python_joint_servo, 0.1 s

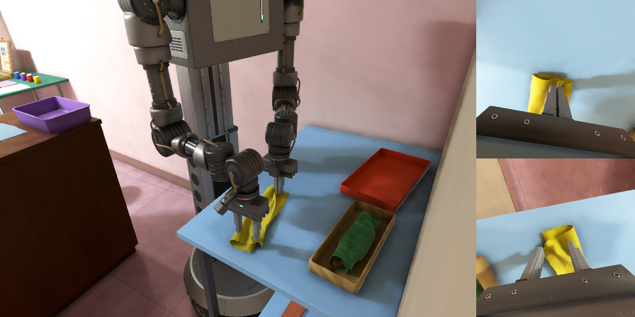R joints -4 0 -5 102 -5 -98 -98, 381 -227 47, -1 -1 -100, -95 -30 1, 46. L joints -1 0 -46 94 -16 -93 -11, 282 -1 25, 0 0 -100, 95 30 0, 2. Torso joints 919. Base. Camera 860 -604 623, -69 53 -49, 63 77 -7
right.servo_j([-0.071, -0.001, -0.081, 1.776, -0.086, -1.717, -1.711])
right.gripper.move(0.046)
left.servo_j([-0.021, -0.005, -0.801, 1.640, -0.281, -1.629, -0.187])
left.gripper.move(0.002)
torso.move(0.919)
base.move(0.000, 0.000, 0.000)

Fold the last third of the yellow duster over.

right.servo_j([-0.034, -0.006, -0.111, 1.737, -0.083, -1.724, -1.684])
right.gripper.move(0.038)
left.servo_j([-0.020, -0.005, -0.800, 1.639, -0.281, -1.628, -0.188])
